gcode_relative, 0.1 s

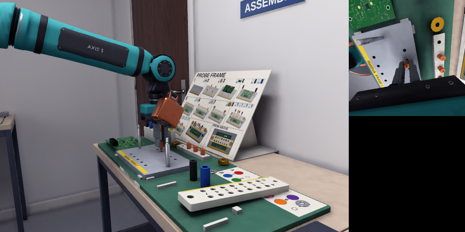R 563 -14 55, 0 0 -100, 100 -6 0, 12. Camera 178 -729 265, 51 84 -16, 85 -52 -3

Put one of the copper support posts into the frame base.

G91 G1 X0.2 Y0.0 Z-4.7 A0.0 B0.0 C0.0 S0.0
